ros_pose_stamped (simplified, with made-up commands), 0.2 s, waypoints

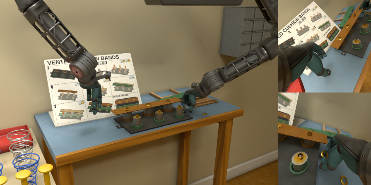R 189 -113 13, 13 26 -96, 99 -10 10, 14, tips 17 25 106, 17 66 108, 6 43 70, -10 40 63. L 111 332 110, -1 -1 -100, -94 34 0, 51, tips 15 -14 125, 24 -80 125, 7 -80 125, -10 -40 66. Base. Camera -888 511 500, 89 -32 -31, -34 -94 0
right_pose: {position: {x: 0.1892, y: -0.1132, z: 0.0134}, orientation: {x: -0.729, y: -0.669, z: -0.136, w: 0.053}}
right_gripper: {position: 0.0144}
right_thumb: {thumb_x: 0.0171, thumb_y: 0.0254, thumb_z: 0.1060}
right_index: {index_x: 0.0173, index_y: 0.0662, index_z: 0.1078}
right_middle: {middle_x: 0.0063, middle_y: 0.0435, middle_z: 0.0705}
right_ring: {ring_x: -0.0101, ring_y: 0.0403, ring_z: 0.0628}
left_pose: {position: {x: 0.1114, y: 0.3321, z: 0.1101}, orientation: {x: 0.575, y: -0.818, z: 0.003, w: 0.005}}
left_gripper: {position: 0.0512}
left_thumb: {thumb_x: 0.0147, thumb_y: -0.0137, thumb_z: 0.1245}
left_index: {index_x: 0.0236, index_y: -0.0799, index_z: 0.1255}
left_middle: {middle_x: 0.0066, middle_y: -0.0799, middle_z: 0.1252}
left_ring: {ring_x: -0.0099, ring_y: -0.0401, ring_z: 0.0660}
base: {forward: 0.0000, left: 0.0000, turn_left: 0.000}

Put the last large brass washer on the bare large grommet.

right_pose: {position: {x: 0.1866, y: -0.1338, z: 0.0450}, orientation: {x: -0.732, y: -0.673, z: -0.102, w: 0.036}}
right_gripper: {position: 0.0128}
right_thumb: {thumb_x: 0.0170, thumb_y: 0.0261, thumb_z: 0.1059}
right_index: {index_x: 0.0173, index_y: 0.0650, index_z: 0.1074}
right_middle: {middle_x: 0.0063, middle_y: 0.0435, middle_z: 0.0713}
right_ring: {ring_x: -0.0101, ring_y: 0.0403, ring_z: 0.0633}
left_pose: {position: {x: 0.1116, y: 0.3319, z: 0.1099}, orientation: {x: 0.575, y: -0.818, z: 0.003, w: 0.005}}
left_gripper: {position: 0.0510}
left_thumb: {thumb_x: 0.0148, thumb_y: -0.0132, thumb_z: 0.1245}
left_index: {index_x: 0.0236, index_y: -0.0797, index_z: 0.1255}
left_middle: {middle_x: 0.0066, middle_y: -0.0801, middle_z: 0.1252}
left_ring: {ring_x: -0.0099, ring_y: -0.0401, ring_z: 0.0654}
